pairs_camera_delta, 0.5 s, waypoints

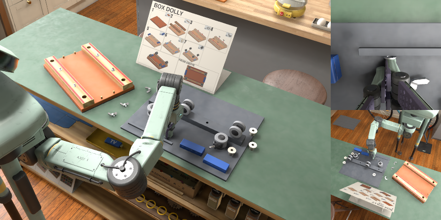R 14 89 1332, -2 72 70, -84 -39 38, 0. Base. Camera 1894, 2 -72 -69

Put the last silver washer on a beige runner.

position x=-2 y=-3 z=-6 grip=+1 | base forward=+0 left=+0 turn_left=+0.0
